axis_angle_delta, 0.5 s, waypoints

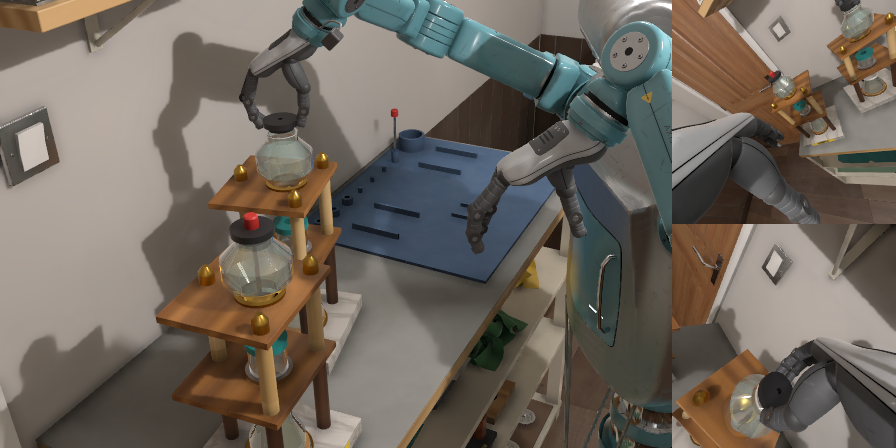R 615 -116 408, 0 0 -100, 97 -26 0, 47, tips 15 14 124, 25 75 125, 7 75 125. L 341 269 401, 0 0 -100, -100 0 0, 96, tips 15 12 123, 21 -106 124, 4 -106 125. Base. Camera 595 1044 878, -4 -87 -50, -100 8 -6

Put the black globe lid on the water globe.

right position: 0.0 0.0 -1.3; rotation: 0.36 0.92 -0.16 0.1; gripper: 3.2; thumb: 0.1 1.4 -0.2; index: -0.1 -0.7 -0.1; middle: 0.0 -0.7 -0.2
left position: 0.0 0.0 0.0
base: 0.0 0.0 0.0
